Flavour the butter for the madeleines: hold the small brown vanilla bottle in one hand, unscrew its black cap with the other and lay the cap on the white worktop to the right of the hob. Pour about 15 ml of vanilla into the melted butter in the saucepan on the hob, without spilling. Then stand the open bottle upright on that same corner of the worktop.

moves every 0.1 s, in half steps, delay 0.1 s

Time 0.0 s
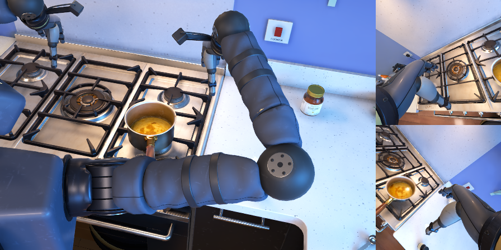C545 R520654451500600500490500599096t515488623i521606624m504606625r487607622l472604602e546629354 L419655474500600500510500401096t515512623i521394624m504394625r487393622l472396602e344620426

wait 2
Li501500500r500511501l500502501
Li502500500m501500500r500542494l502524507
Li502500500m502500500r502563467l506554496
Lr503551448l507561468
Ll505539455
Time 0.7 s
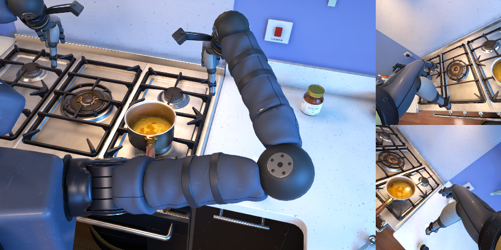C545 R520654451500600500490500599096t515488623i521606624m504606625r487607622l472604602e546629354 L419655474500600500510500401096t515512623i523394624m506394625r489457591l477450598e344620426

Ll501511465
Ll500499484
Lr500500495l500499494
Ll501500497
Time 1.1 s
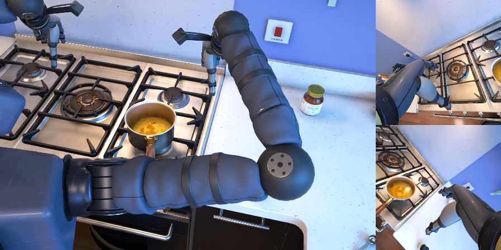C545 R520654451500600500490500599096t515488623i521606624m504606625r487607622l472604602e546629354 L419655474500600500510500401096t515512623i523394624m506394625r490460570l478461561e344620426

Ri501500500r500489501l500498501
Ri502500500m501500500r500458494l502476507
Ri502500500m502500500r502437467l506446496
Rm502500500r503449447l507439468
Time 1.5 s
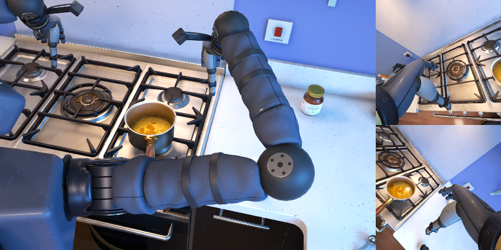C545 R520654451500600500490500599096t515488623i522605624m504606625r487577620l473589608e546629354 L419655474500600500510500401096t515512623i523394624m506394625r490460567l479461560e344620426

Rr502476456l505461455
Rr501496479l501489465
Rl500501483
Rt500501500i501498501m500499500r500501495
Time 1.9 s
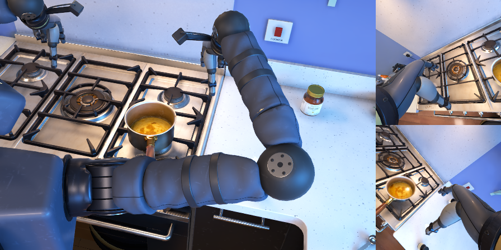C545 R520654451500600500490500599096t515488623i523606624m506606625r490539570l478539564e546629354 L419655474500600500510500401096t515512623i523394624m506394625r490460567l479461560e344620426

R503506497t500509501i500488501m500491500r500501496l501500497
R510514494t500511501i500486501m500488500
R522530485t500515501i500488500m500488500
R535548475t500512500i500490499m500488500
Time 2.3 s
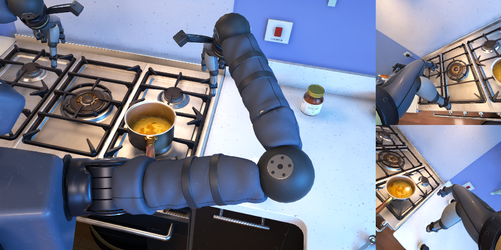C545 R523657449500600500490500599079t515499624i523591626m506595625r490540566l479539560e547631351 L419655474500600500510500401096t515512623i523394624m506394625r490460567l479461560e344620426

R550562468t500513500i500490500m500488500
R559574464t500507500i500495500m500490500
R560580461t500505500i500496500m500495500
R560582461m500499500
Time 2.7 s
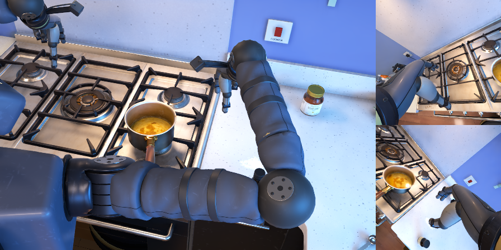C545 R533671443500600500490500599058t515510624i523583625m506583625r490540566l479539560e545635339 L419655474500600500510500401096t515512623i523394624m506394625r490460567l479461560e344620426

R560582461t500509500i500495500m500497500r500500498l500500498
R562582461t500502500i500498500m500498500r500500499l500500499
R562582461t500499500i500501500m500499500r500501500l500500501
R560582461r500500501l500500501
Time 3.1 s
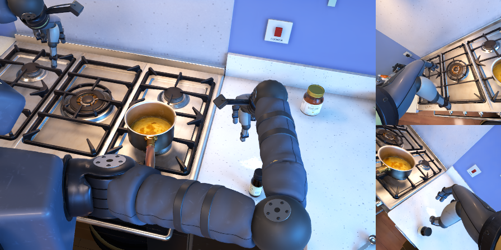C545 R548691433500600500490500599051t515515624i523580625m506581625r490540565l479539559e542639331 L419655474500600500510500401096t515512623i523394624m506394625r490460567l479461560e344620426

R555578465
R548570468
R534552478
R521532487
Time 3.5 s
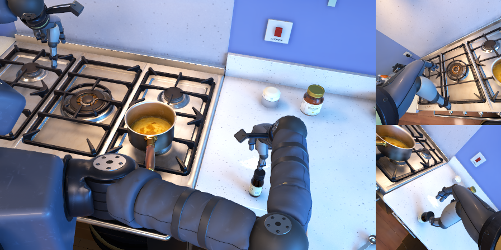C545 R559707426500600500490500599054t515512624i523581625m506581625r490540566l479539560e542644328 L419655474500600500510500401096t515512623i523394624m506394625r490460567l479461560e344620426

R510516494
R503506497
hold
hold
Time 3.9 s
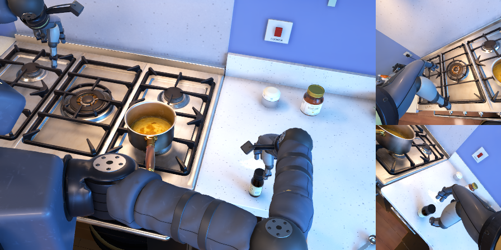C545 R560709426500600500490500599054t515512624i523582625m506581625r490540566l479539560e542645328 L419655474500600500510500401096t515512623i523394624m506394625r490460567l479461560e344620426

R500500500t500501500i500499500m500499500
R500508500t500505500i500495500m500495500
R498516501
R498526501t500505500i500495500m500495500
R498532501t500504500i500495500m500495500
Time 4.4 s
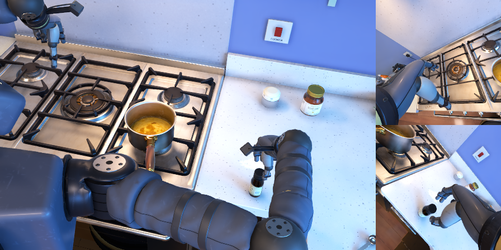C545 R560711426500600500490500599045t515516624i523577625m506577625r490540566l479539560e543645328 L419655474500600500510500401096t515512623i523394624m506394625r490460567l479461560e344620426

R498528501t500504500i500495500m500495500
R498520501t500504500i500495500m500495500
Rt500504500i500496500m500495500
R499502498t500504500i500495500m500495500
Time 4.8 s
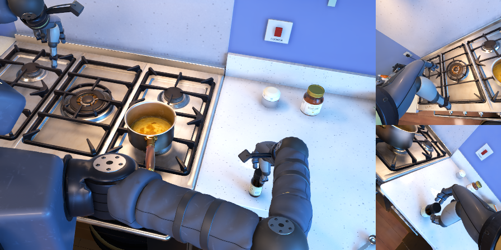C545 R560717426500600500490500599035t515521624i523571625m506571625r490540566l479539560e543646329 L419655474500600500510500401096t515512623i523394624m506394625r490460567l479461560e344620426

Rt500504500i500496500m500495500
Rt500505500i500495500m500495500
Rt500505500i500495500m500495500
Rt499500500i500495500m500499500
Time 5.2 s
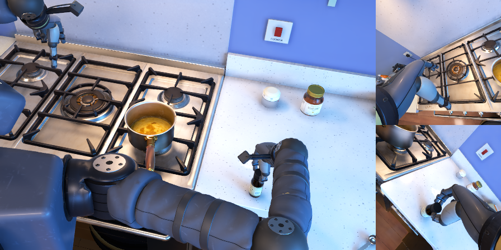C545 R560717426500600500490500599026t515525625i523566625m506565626r490540566l479539560e543646329 L419655474500600500510500401096t515512623i523394624m506394625r490460567l479461560e344620426

Rt500507498i500498499m500497498r500500499l500500499
Rt501516496i499495498m500494497r500500497l501500497
R500500500t502523493i499493497m500491496
Rt502520494i499491497r500500497l501501497
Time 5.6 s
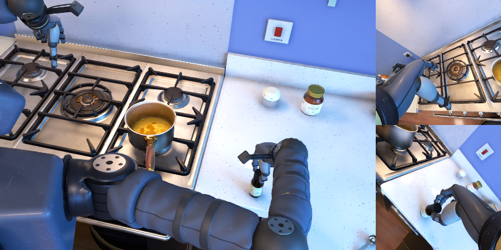C545 R560717425500600500490500599023t515527624i524565625m506564625r490540564l479539557e543646329 L419655474500600500510500401096t515512623i523394624m506394625r490460567l479461560e344620426

Rt502520494i499490497m500490496r500500497l501500497
Rr500500497
R498498501r500500497l500500498 Lt500496501i500507501m500504500
R498492501 L500502500500500496500t500488501i500515501m500512500
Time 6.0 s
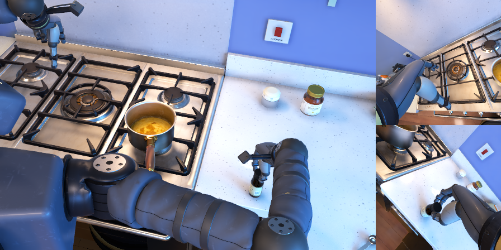C545 R560717426500600500490500599022t516527624i524565625m506564625r490540560l479539554e543646329 L419655474500600500510500401096t515511623i523396625m506395625r490460567l479461560e344620426

R496482501r500501497l500500498 L500508500501502491500i501514501m500512500
R487464505 L501516502500502483500t500487500i501505500m500512500
R474448510l500501498 L501524504499504477500t500495500i500504500m500505500
R459432516500502500500 L501530504499504470500t500495500m500505500
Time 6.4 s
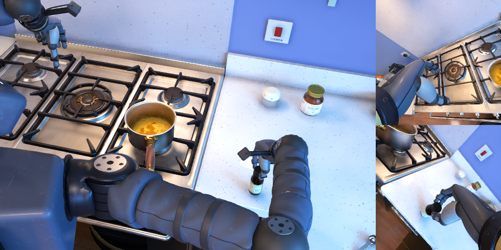C545 R558712426500600500490500599022t516527624i524565625m506564625r491541558l479539553e542644329 L420658474509600500509499400074t515498624i524409626m506408625r490460567l479461560e339624427

R447424523r499501499 L501534504499504466500t500494500m500502500r500499499l500500499
R437422527500502500500 L504534505499506464500t500498500m500502500r500499500
R434422528500502500500 L506536504499506464500
R430428530500502500500i497488497m500493498r500501499l500501499 L506536504499506464500
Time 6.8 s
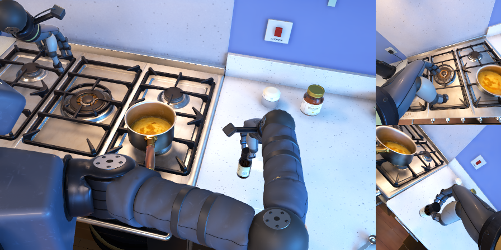C545 R544693432500600500491500600021t515527624i525566625m506562624r490541557l479541552e541637330 L422666475537593498504496400067t515494624i523412626m506411625r490460566l479461559e328636428

R426436531501502502500 L506536504499506464500
R421450535501504502500 L507536506499506466500
R414462538 L507536506499504466500
R408472540500502500500 L506538504499504464500
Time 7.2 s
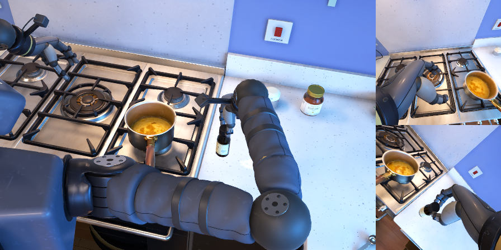C545 R527682440500600500494500600022t515527624i524566626m506562625r490542556l478541551e543632337 L425674476560580496499495400067t515494624i523412626m506411625r490459566l479461559e320650427

R407476541500504500500 L506538504499506464500
R405482542 L507538506499506464500
R408486540501504502500 L507536506499506466500
R429492532 L506528504500504472500
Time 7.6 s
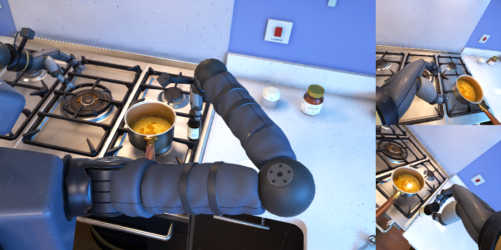C545 R508679448501600500495500600022t515527624i524566626m506562625r490542556l478541551e548632355 L427680477577563492494496400067t515494624i523412626m506411625r490459566l479461559e314666424

R449496524 L505520502501502480500
R457498517e514540563 L504516500500502485500
R459498516500502500500e512544568 L504516500500502485500
R460496518e503514557 L503516501499502486500
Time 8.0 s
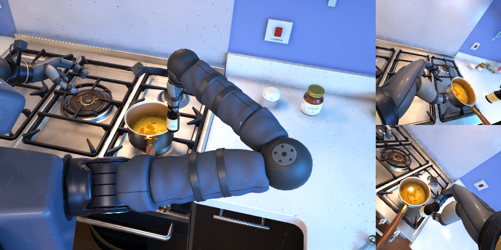C545 R497678453500600500497500600022t515527624i523566626m506562625r490542556l478541551e551640370 L428684478586551491491497400067t515494624i523412626m506411625r490459566l479461559e313674422

R458498519500502500500e489466539 L503518503499502486500
R453498518 L503518501500502483500
R452498519 L502516499500502483500
R452498519503502501500 L503516501500502483500
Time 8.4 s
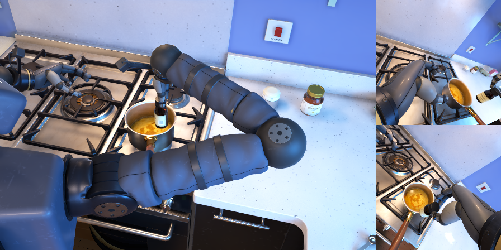C545 R488678457501600499498501600022t515527624i523566626m506562625r490542556l478541551e546628378 L429688478591540489489498401067t515494624i523412626m506411625r490459566l479461559e313680420

R436498528 L505522502501502480500
R416500538501502502500 L506528504499504477500
R403502543498504501500 L504522505499504481500
R401502543500504500500e415442585 L500514504499502487500
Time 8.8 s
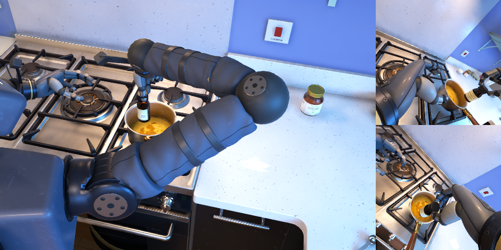C545 R472679464500600500500500600022t515527624i523566626m506562625r490542556l478541551e530608392 L431692479596526487486499401067t515494624i523412626m506411625r490459566l479461559e314686419

R407502541e434482588 L500506500500500494500
R414504538501502502500e447508588
R427504533501504502500e456520580
R438504529t503519495i498487496m500495498r500501500e464524566
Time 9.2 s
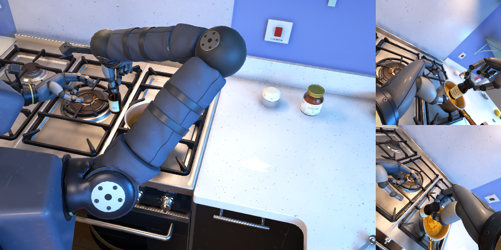C545 R450680474501600499503501600022t515527624i523566626m506562625r490542556l478541551e517608412 L431693479597522486486500401067t515494624i523412626m506411625r490459566l479461559e314687418

R456502519e476520544
R474500510e488514524
R488498503e497512514
R498498501e504512509
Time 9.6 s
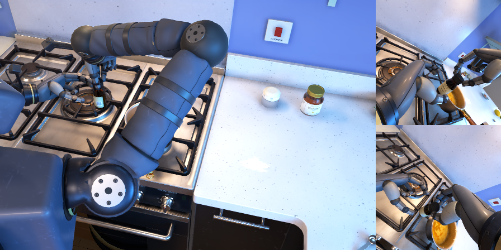C545 R443681477501600500503500600022t516527624i523567626m506562625r490543556l478541551e513611419 L431693479597522486486500401067t515494624i523412626m506411625r490459566l479461559e314687418

R502498499501502502500e503508503
R500500500
hold
hold
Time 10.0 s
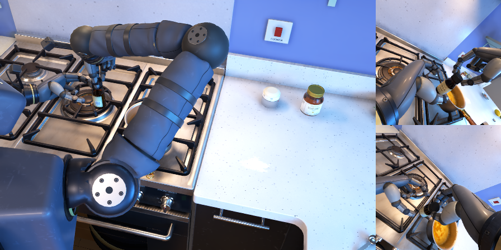C545 R443681477500600500504500600022t516527624i523567626m506562625r490543556l478541551e514612419 L431694479597522486486500401067t515494624i523412626m506411625r490459566l479461559e314687419

hold
hold
hold
L501498497
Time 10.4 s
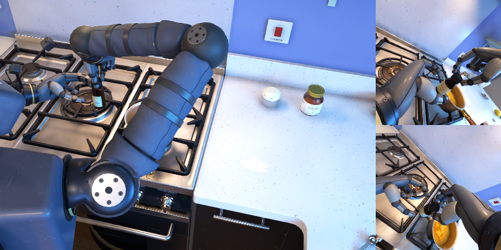C545 R443681477500600500504500600022t516527624i523567626m506562625r490543556l478541551e514612419 L431693479597522486486500401067t515494624i523412626m506411625r490459566l479461559e314687419

hold
hold
L500500500
hold
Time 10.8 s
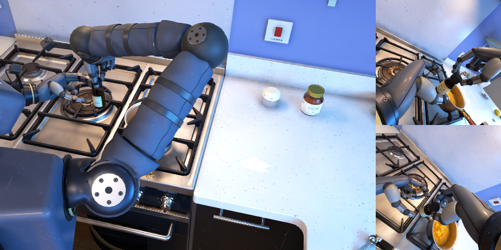C545 R443681477500600500504500600022t516527624i523567626m506562625r490543556l478541551e514612419 L431693479597522486486500401067t515494624i523412626m506411625r490459566l479461559e314687418

L502502499t500495500i500504500m500505500
L506504498
L512508497t500495500i500504500m500505500
L522514496t500495500i500504500m501505500
L528518495499500498500i500504500m501505500
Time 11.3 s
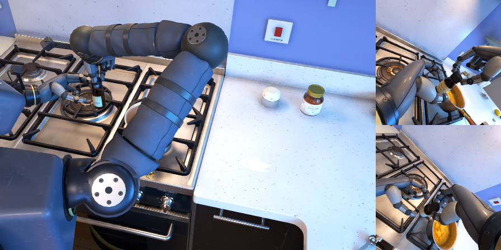C545 R443681477500600500504500600022t516527624i523567626m506562625r490543556l478541551e514612419 L433695479597522486486500401058t515489624i523416626m506417625r490459566l479461559e316691419

L530518495t500496500i500505500m500505500
L526516494t500496500i500505500m500505500
L517512495t500496500i500505500m500505500
L507506497t500496500i500505500m500505500
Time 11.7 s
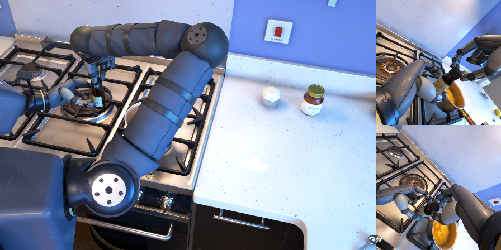C545 R443681477500600500504500600022t516527624i523567626m506562625r490543556l478541551e514612419 L440699477597521486486500401045t515484624i523423626m506424625r490459566l479461559e321696418

L504502499t500496500i500505500m500505500
Lt500496500i500505500m500505500
Lt500496500i500506500m500505500
Lt500496500i500506500m500505500
